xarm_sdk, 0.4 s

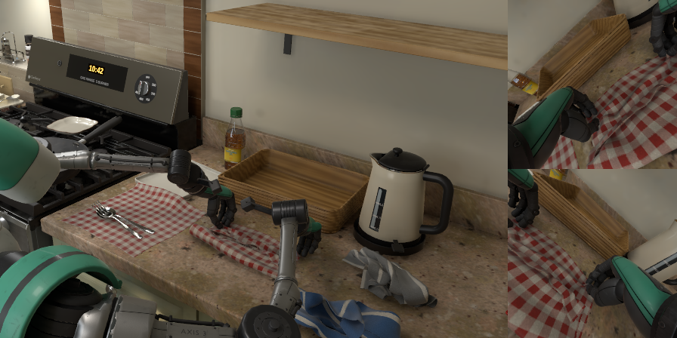R 667 -265 928, 13 8 -99, 98 17 14, 0, tips 17 46 121, 22 58 125, 4 54 124, -12 52 122, -28 54 109. L 668 -56 927, 4 -6 -100, -98 18 -5, 9, tips 16 -40 121, 20 -62 124, 4 -65 124, -12 -64 121, -28 -66 109. Base. Camera -308 -752 1638, 77 48 -42, 54 -84 4
right.set_servo_cartesian([667.0, -265.4, 928.2, 172.1, -3.1, 100.3])
right.set_gripper_position(0)
right.move_thumb(16.5, 46.4, 121.3)
right.move_index(21.9, 58.3, 124.9)
right.move_middle(3.8, 53.7, 123.9)
right.move_ring(-12.4, 52.0, 121.7)
right.move_little(-28.0, 53.9, 109.0)
left.set_servo_cartesian([667.8, -55.8, 926.9, -176.8, -3.0, -100.7])
left.set_gripper_position(76)
left.move_thumb(16.1, -39.6, 121.1)
left.move_index(20.5, -61.6, 123.5)
left.move_middle(4.2, -64.7, 123.8)
left.move_ring(-12.4, -64.4, 121.5)
left.move_little(-27.5, -66.4, 109.2)
base.move(0.0, 0.0, 0.0)

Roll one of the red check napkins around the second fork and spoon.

right.set_servo_cartesian([667.1, -265.4, 927.9, 172.1, -3.1, 100.3])
right.move_thumb(18.8, 67.4, 110.2)
right.move_index(19.6, 43.5, 118.7)
right.move_middle(4.7, 49.4, 121.2)
right.move_ring(-12.4, 51.9, 121.7)
right.move_little(-27.9, 53.9, 109.0)
left.set_servo_cartesian([666.5, -55.4, 926.5, -176.3, -3.1, -100.7])
left.set_gripper_position(148)
left.move_thumb(15.2, -35.9, 123.2)
left.move_index(20.9, -65.0, 124.8)
left.move_middle(4.2, -65.5, 124.6)
left.move_ring(-12.4, -61.6, 121.5)
left.move_little(-27.7, -63.6, 109.3)
